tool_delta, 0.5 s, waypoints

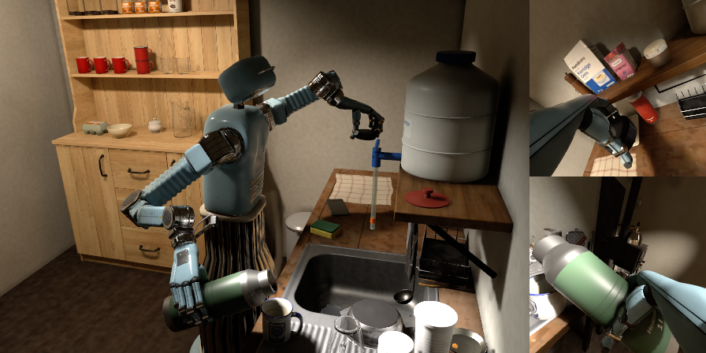R -166 701 953, 40 91 7, -2 8 -100, 90, tips 16 36 129, 24 143 127, 6 142 128, -11 143 122, -28 149 107. L 345 440 1572, 0 100 0, -98 0 -18, 72, tips 16 -46 129, 25 -134 128, 7 -135 128, -11 -129 122, -28 -131 106. Camera 795, -1 35 94, 100 3 0

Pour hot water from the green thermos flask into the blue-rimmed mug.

R500498490501486501485t500513501i500484502m500492500r500495501l500500500 L499499500500500500486t501489500i499514500m500508500r500500500l500500500
